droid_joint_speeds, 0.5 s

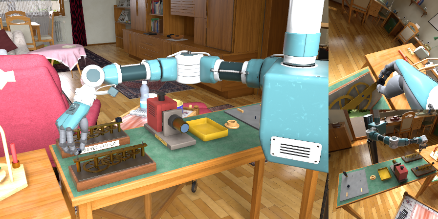R joints 89 8 -91 54 115 -60 -43, 636 130 114, -1 1 -100, 13 99 1, 17, tips 16 29 125, 24 59 125, 6 62 126, -10 43 56, -22 42 51. Torso joints 601. Base. Camera 7 810 553, 41 -85 -34, -90 -44 -1

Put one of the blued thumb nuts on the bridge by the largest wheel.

[-0.03, 0.00, 0.00, -0.01, -0.01, 0.02, -0.02, 0.98, 0.000, 0.000, 0.000, 0.000, 0.000, 0.000, 0.000, 0.000, 0.000, 0.000, 0.000, 0.000, 0.000, 0.000, 0.000, 0.000, 0.000, 0.000, 0.000]
